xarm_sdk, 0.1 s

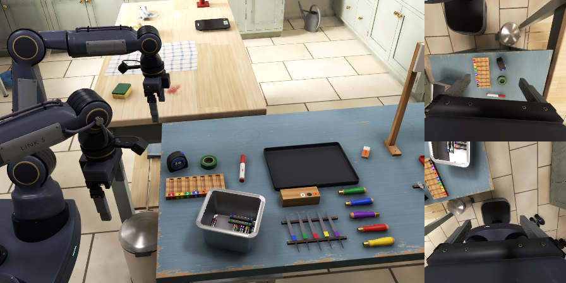R 377 -16 325, 0 0 -100, 0 -100 0, 110. L 408 402 285, 0 0 -100, 0 100 0, 110. Camera 652 -604 928, -6 79 -61, 100 5 -4
right.set_servo_cartesian([376.8, -16.0, 324.6, 180.0, 0.1, 0.0])
right.set_gripper_position(850)
left.set_servo_cartesian([407.7, 402.3, 285.3, -180.0, -0.1, 180.0])
left.set_gripper_position(850)

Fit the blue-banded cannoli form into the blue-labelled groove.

right.set_servo_cartesian([376.9, -15.9, 325.0, 180.0, 0.1, 0.0])
left.set_gripper_position(634)
